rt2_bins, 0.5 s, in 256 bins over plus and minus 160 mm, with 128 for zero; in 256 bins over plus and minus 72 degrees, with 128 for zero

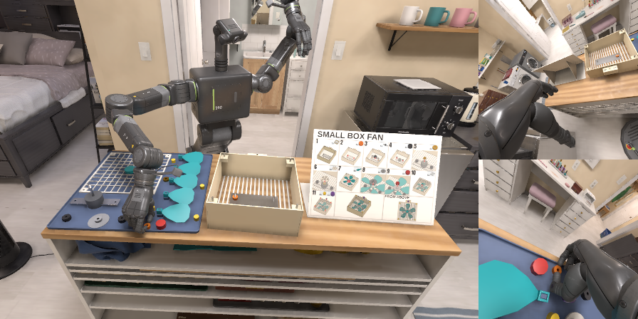R 608 -474 9, 0 0 -100, 83 -56 0, 6, tips 17 30 107, 18 60 108, 6 43 74, -10 40 66, -21 39 60. L 260 236 442, 0 0 -100, -100 0 0, 96, tips 15 12 123, 21 -106 124, 4 -106 125, -13 -107 122, -28 -104 102. Base. Camera 1235 -446 640, -76 35 -55, 40 92 3

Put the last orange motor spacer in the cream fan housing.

0 128 128 128 128 128 128 255 128 132 127 128 125 126 128 128 123 128 128 124 129 129 124 128 128 128 128 128 128 0 128 128 128 128 128 128 128 128 128 128 128 128 128 128 128 128 128 128
